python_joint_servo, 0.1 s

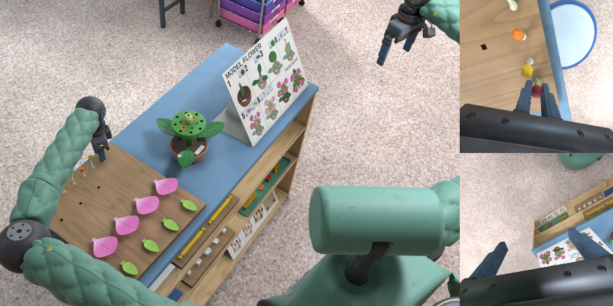R joints 38 102 -12 112 -70 110 -160, 494 -651 429, 0 0 -100, 0 100 0, 110. L joints 88 29 -97 75 90 -82 -55, 940 142 54, 0 0 -100, 98 -19 0, 16. Torso joints 616. Camera -77 450 1293, 48 -42 -77, -60 -80 5
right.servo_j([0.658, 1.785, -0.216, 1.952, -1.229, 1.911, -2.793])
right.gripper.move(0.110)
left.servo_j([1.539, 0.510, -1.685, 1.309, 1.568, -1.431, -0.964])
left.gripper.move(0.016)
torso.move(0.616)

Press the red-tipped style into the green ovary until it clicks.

right.servo_j([0.649, 1.779, -0.195, 1.947, -1.229, 1.925, -2.790])
left.servo_j([1.567, 0.508, -1.708, 1.311, 1.594, -1.430, -0.963])
left.gripper.move(0.000)
torso.move(0.612)
